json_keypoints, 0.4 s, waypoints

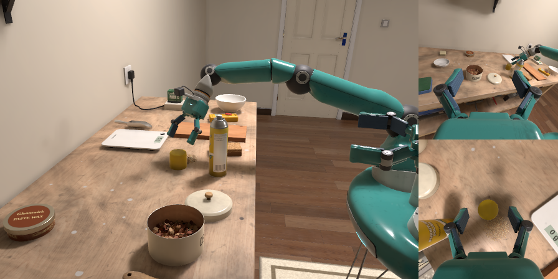R 744 -132 976, 34 52 -78, 83 -56 0, 80. L 362 316 1187, 94 -34 -7, -32 -93 18, 96. Camera 528 835 1377, 12 -92 -38, -99 -13 2
{"right": {"points": [702.9, -194.3, 1069.6, 702.7, -104.4, 975.8, 785.6, -159.8, 975.5]}, "left": {"points": [249.6, 356.8, 1195.7, 343.3, 262.1, 1197.9, 380.9, 369.7, 1176.5]}}

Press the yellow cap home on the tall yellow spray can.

{"right": {"points": [704.4, -193.0, 1063.3, 704.6, -103.1, 969.5, 787.4, -158.6, 969.5]}, "left": {"points": [249.2, 356.7, 1195.7, 342.8, 261.9, 1198.0, 380.5, 369.5, 1176.7]}}
